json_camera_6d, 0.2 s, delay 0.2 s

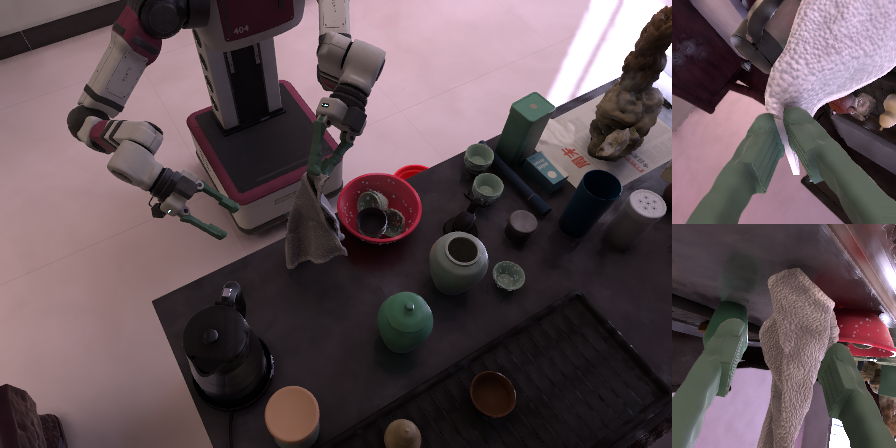R -227 -9 1065, 78 50 38, 29 -82 49, 50. L -32 -95 924, -40 92 -3, 64 31 70, 2. Camera 1021, 0 -54 -84
{"right": {"position": [-0.227, -0.009, 1.065], "rotation": [-0.556, 0.270, 0.786, 0.290, -0.823, 0.488], "gripper": 0.050}, "left": {"position": [-0.032, -0.095, 0.924], "rotation": [-0.651, -0.260, 0.713, 0.645, 0.306, 0.700], "gripper": 0.002}}

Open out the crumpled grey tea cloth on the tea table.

{"right": {"position": [-0.227, -0.013, 1.066], "rotation": [-0.559, 0.301, 0.772, 0.243, -0.831, 0.500], "gripper": 0.050}, "left": {"position": [-0.030, -0.100, 0.925], "rotation": [-0.452, -0.172, 0.876, 0.796, 0.367, 0.482], "gripper": 0.000}}
